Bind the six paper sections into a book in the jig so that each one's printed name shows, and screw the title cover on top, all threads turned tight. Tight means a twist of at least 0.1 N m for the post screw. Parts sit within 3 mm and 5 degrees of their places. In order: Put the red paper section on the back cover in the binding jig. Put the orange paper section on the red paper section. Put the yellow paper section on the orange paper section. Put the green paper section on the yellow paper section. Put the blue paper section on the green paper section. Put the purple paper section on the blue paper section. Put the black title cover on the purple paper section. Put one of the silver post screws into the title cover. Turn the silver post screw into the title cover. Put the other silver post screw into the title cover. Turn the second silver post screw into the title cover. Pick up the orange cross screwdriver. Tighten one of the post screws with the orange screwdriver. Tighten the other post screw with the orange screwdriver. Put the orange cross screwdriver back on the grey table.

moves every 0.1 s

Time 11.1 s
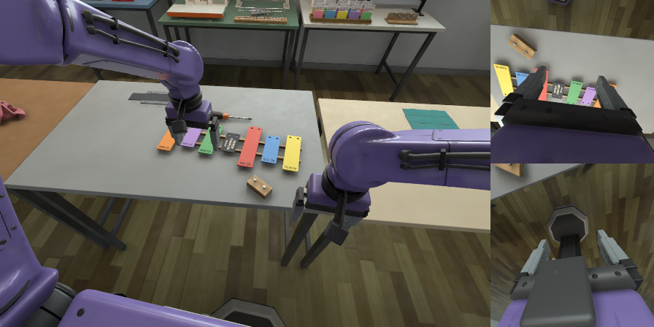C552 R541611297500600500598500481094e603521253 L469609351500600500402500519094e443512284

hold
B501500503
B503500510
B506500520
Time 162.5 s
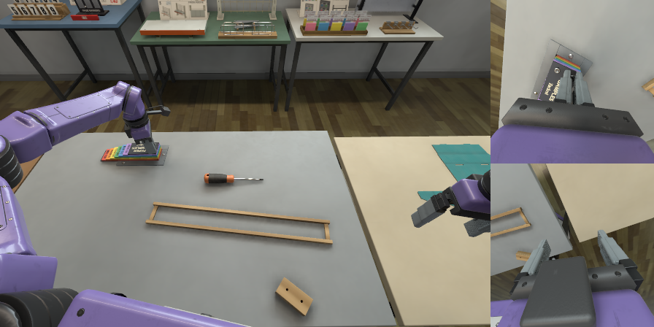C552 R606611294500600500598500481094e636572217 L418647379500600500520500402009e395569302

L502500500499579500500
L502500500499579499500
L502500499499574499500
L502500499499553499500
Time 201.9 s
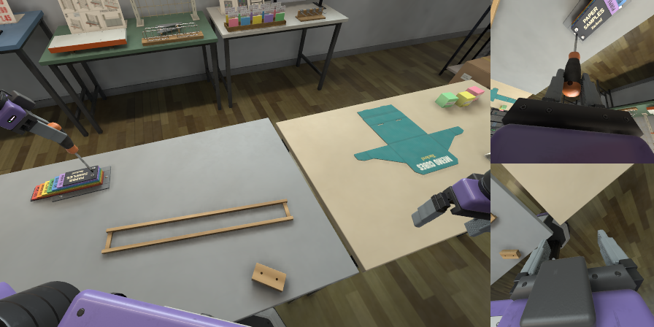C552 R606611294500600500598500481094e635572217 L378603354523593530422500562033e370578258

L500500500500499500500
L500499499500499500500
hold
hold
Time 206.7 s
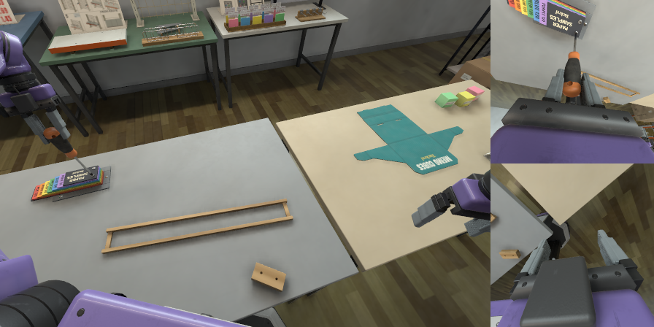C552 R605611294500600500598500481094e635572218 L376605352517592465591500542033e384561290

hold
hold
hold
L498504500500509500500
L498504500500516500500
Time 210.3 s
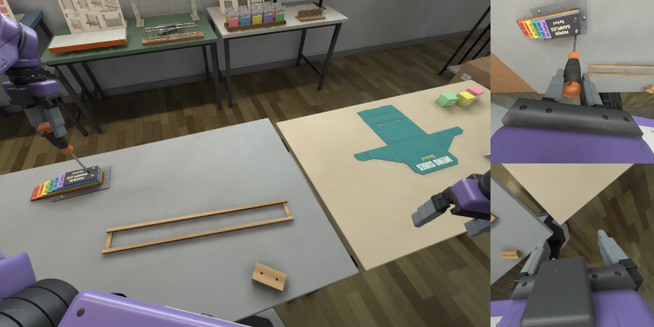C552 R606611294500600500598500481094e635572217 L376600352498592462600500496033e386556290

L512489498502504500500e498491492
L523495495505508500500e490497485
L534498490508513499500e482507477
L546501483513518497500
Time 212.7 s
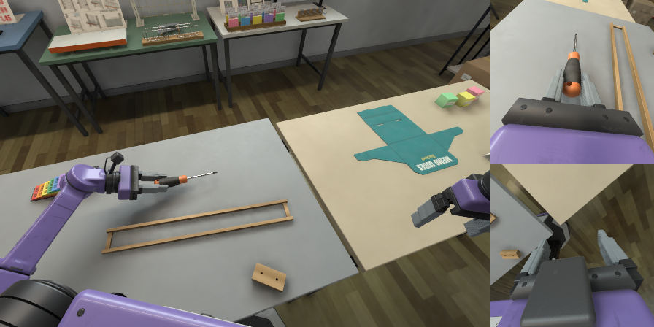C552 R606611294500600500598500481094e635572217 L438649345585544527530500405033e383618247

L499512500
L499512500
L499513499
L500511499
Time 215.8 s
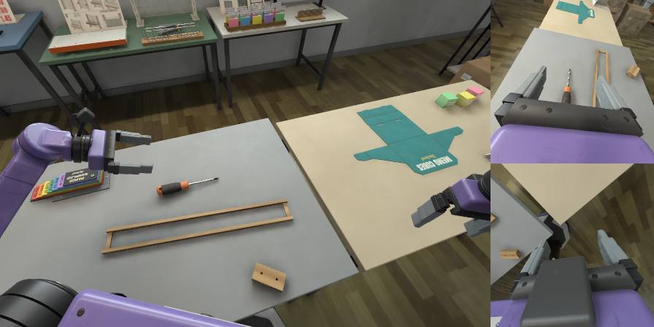C552 R606611294500600500598500481094e635572217 L438612345585545527530500405094e376606250

hold
hold
hold
hold
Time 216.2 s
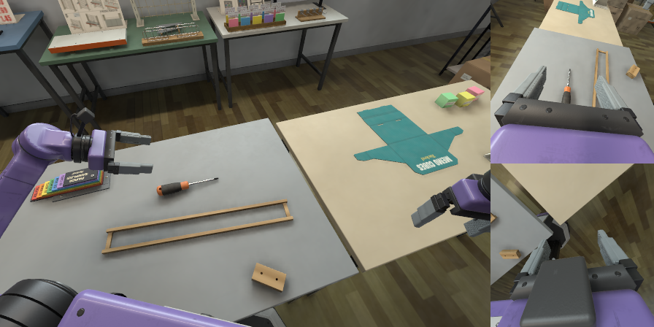C552 R606611294500600500598500481094e635572217 L438612345585545527530500405094e376606250

done
